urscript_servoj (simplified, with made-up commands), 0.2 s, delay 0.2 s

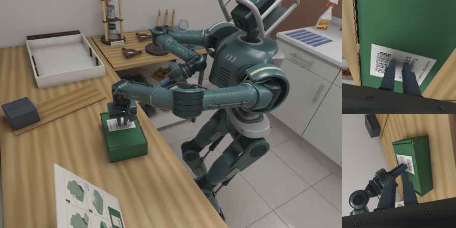R joints 85 24 -97 145 22 -106 12, 376 -31 1023, 85 18 -50, -49 -9 -87, 14. L joints 99 20 -115 77 110 -60 -28, 545 58 910, 6 -21 -98, 98 20 1, 14. Torso joints 391. Base. Camera 507 849 1614, -17 -75 -64, -98 16 7
right: servoj([1.4824, 0.4103, -1.6930, 2.5246, 0.3836, -1.8512, 0.2106])
right: rq_move(223)
left: servoj([1.7331, 0.3412, -2.0127, 1.3365, 1.9179, -1.0392, -0.4892])
left: rq_move(222)
set_torso([0.391])
set_base([0.000, 0.000, 0.0000])

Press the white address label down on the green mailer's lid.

right: servoj([1.4813, 0.4114, -1.6944, 2.5172, 0.3818, -1.8448, 0.2089])
left: servoj([1.7215, 0.3390, -2.0132, 1.3293, 1.9220, -1.0396, -0.4982])
set_base([0.000, 0.000, 0.0002])
